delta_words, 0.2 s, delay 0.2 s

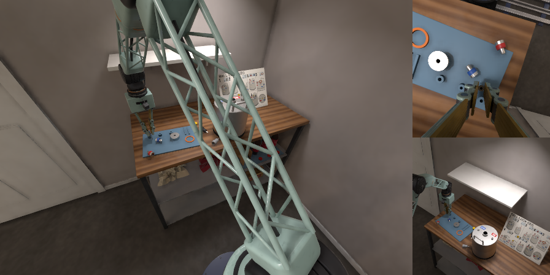R -336 574 713, 0 100 0, -86 0 -51, 14. Camera 658, 0 66 75, 100 0 0

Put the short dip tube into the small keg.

R right 61 up 57 away 17 cw 5 close 6
